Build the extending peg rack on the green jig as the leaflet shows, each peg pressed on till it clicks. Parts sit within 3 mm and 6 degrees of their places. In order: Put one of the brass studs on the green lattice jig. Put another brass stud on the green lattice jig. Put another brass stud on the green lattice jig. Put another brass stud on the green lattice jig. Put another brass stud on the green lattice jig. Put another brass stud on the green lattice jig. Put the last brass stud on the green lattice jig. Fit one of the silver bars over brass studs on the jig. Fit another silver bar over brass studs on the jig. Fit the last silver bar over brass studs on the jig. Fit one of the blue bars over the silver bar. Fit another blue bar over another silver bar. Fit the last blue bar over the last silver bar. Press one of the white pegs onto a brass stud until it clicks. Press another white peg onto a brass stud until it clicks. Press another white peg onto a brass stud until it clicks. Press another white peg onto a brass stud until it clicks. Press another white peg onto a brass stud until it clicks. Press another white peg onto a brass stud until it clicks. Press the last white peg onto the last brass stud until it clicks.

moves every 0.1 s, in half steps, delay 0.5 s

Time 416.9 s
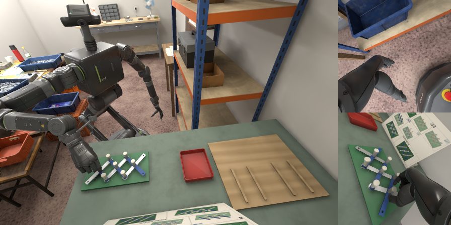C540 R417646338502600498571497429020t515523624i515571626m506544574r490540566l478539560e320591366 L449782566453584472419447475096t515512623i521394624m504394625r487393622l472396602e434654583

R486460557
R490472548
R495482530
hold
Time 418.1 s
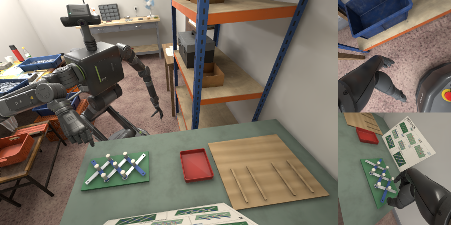C540 R413619352502600498571497429032t515514624i515580625m506544574r490540566l478539560e318589367 L449782566453584472419447475096t515512623i521394624m504394625r487393622l472396602e434654583

hold
hold
hold
hold
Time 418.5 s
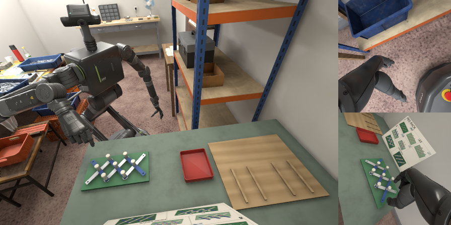C540 R413619352502600498571497429032t515514624i515580625m506544574r490540566l478539560e318589367 L449782566453584472419447475096t515512623i521394624m504394625r487393622l472396602e434654583

hold
hold
hold
hold
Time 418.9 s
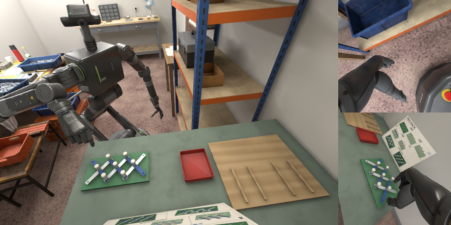C540 R413619352502600498571497429032t515514624i515580625m506544574r490540566l478539560e318589367 L449782566453584472419447475096t515512623i521394624m504394625r487393622l472396602e434654583

done
